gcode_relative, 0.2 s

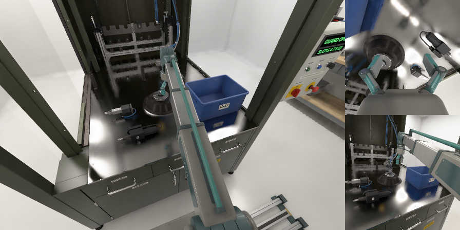R 791 -95 268, 0 0 -100, -64 76 0, 96. Camera 33 142 801, 68 -24 -69, -33 -94 0

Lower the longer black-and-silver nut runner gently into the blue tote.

G91 G1 X-10.9 Y32.7 Z-16.4 A0.0 B0.1 C8.1 S96.0
